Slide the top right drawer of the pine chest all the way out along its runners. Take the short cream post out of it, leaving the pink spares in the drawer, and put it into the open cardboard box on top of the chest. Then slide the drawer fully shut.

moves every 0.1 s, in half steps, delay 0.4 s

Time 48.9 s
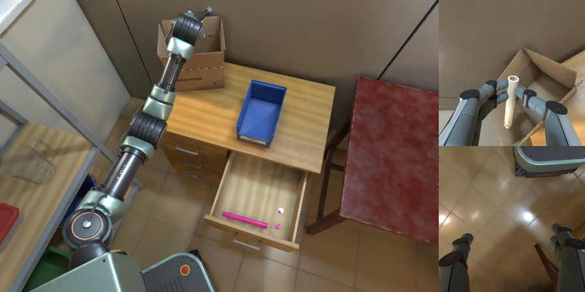C564 R550771205500600500454500589126t500425646i512574647m488574647e483739171 L470667452500560580560564452010t500515645i512487646m488487646e437674346

L500496496
L500494496
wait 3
L490506502497498493500
L478518509494494485500
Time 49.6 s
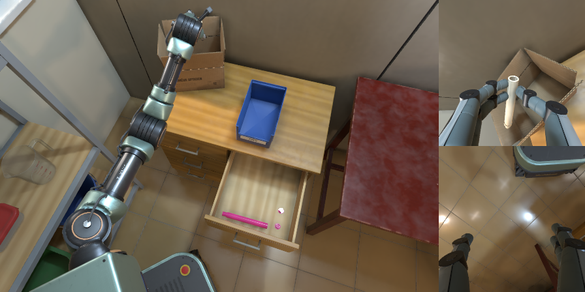C564 R550771205500600500454500589126t500425646i512574647m488574647e483739171 L470667451500560580560564452010t500515645i512487646m488487646e437674346

L467532520490488480500
L463544526487486475500
L461550527486484471500
L461552525486484471500
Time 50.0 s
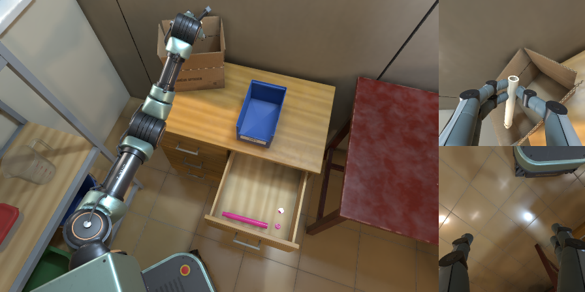C564 R550771205500600500454500589126t500425646i512574647m488574647e483739171 L468669453502562579564560452010t500515645i512487646m488487646e435674346

L463552520487484473500
L461558516484484472500
L465556510485484474500
L469554504485484476500
